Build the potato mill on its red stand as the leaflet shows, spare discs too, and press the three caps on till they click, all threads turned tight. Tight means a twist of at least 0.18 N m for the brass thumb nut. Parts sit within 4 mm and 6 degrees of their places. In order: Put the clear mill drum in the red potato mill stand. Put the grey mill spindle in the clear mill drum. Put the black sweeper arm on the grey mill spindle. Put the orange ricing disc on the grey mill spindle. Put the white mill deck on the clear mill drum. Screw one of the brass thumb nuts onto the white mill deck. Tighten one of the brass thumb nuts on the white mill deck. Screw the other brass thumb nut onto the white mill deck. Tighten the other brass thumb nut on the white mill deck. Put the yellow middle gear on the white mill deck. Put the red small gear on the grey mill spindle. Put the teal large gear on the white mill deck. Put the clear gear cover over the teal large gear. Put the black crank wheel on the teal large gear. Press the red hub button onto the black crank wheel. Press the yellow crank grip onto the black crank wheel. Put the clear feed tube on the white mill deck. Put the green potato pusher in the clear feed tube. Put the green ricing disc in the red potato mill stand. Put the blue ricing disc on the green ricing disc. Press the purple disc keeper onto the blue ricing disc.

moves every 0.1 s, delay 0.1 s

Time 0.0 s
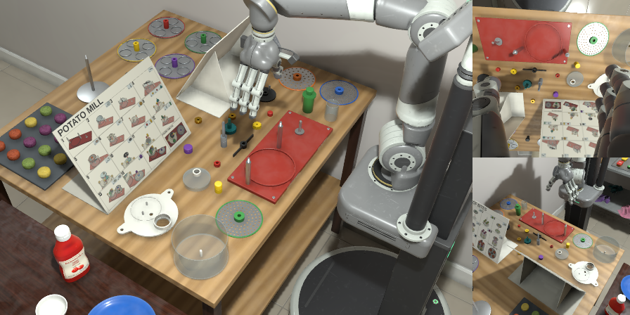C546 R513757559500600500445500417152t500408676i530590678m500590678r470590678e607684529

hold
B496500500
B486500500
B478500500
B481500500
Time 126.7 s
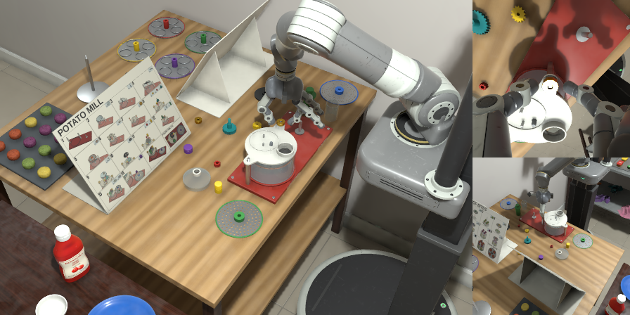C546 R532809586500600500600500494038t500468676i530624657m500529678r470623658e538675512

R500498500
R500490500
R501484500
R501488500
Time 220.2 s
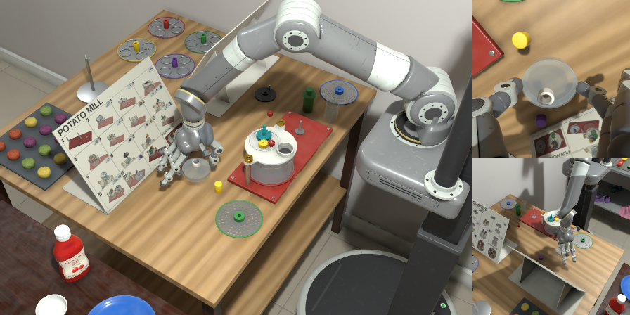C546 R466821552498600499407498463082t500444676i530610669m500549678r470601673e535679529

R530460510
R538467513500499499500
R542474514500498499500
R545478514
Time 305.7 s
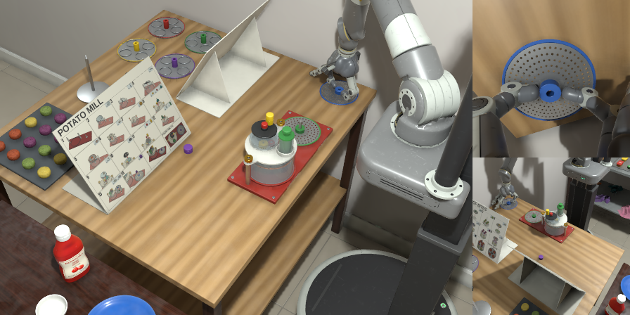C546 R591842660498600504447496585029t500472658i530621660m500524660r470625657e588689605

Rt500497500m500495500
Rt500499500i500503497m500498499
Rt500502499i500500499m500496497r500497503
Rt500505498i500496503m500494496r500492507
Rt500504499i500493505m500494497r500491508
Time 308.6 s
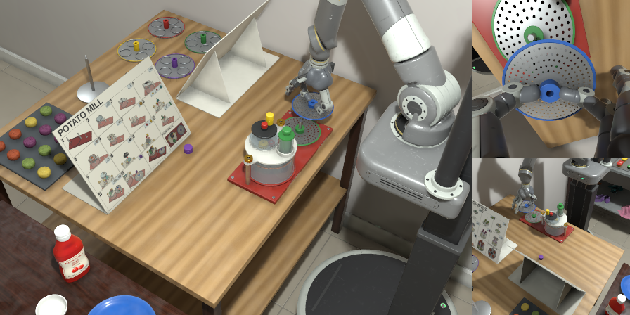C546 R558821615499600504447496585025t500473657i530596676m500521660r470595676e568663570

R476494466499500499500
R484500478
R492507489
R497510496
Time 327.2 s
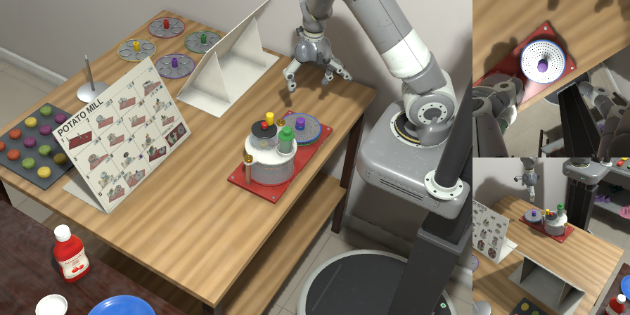C546 R555789610501600500596499529089t500442676i530625656m500555678r470624657e560655535

R503475505
R503476505
R503479505
R502487503
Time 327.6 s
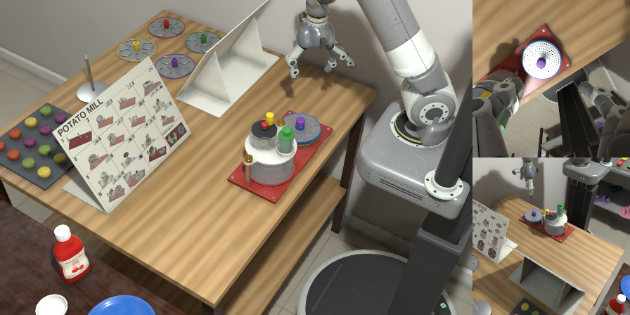C546 R556778612501600500596499529089t500442676i530625656m500555678r470624657e565651533

hold
hold
hold
hold
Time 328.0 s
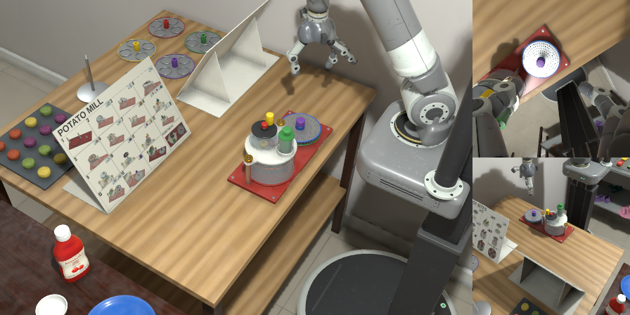C546 R556777612502600500596498529089t500442676i530625656m500555678r470624657e566651532

hold
hold
hold
hold
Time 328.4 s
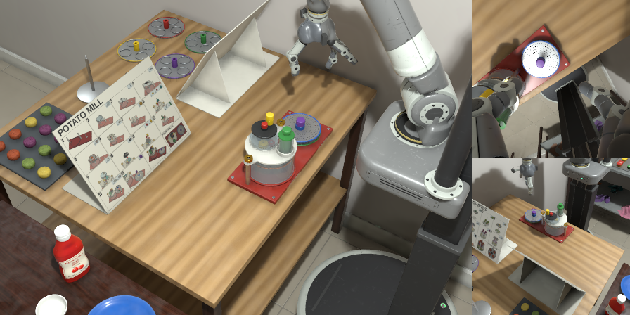C546 R556777612502600500596498529089t500442676i530625656m500555678r470624657e566651532

hold
hold
hold
hold
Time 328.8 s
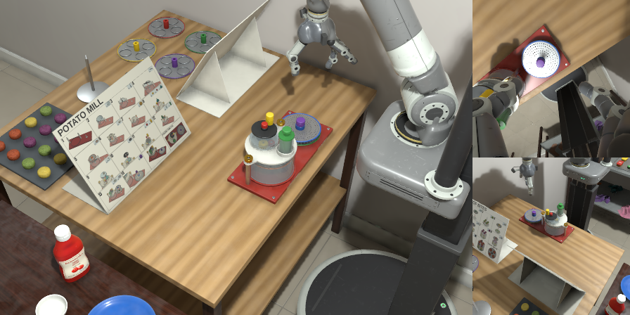C546 R556777612502600500596498529089t500442676i530625657m500555678r470624657e566651532

done
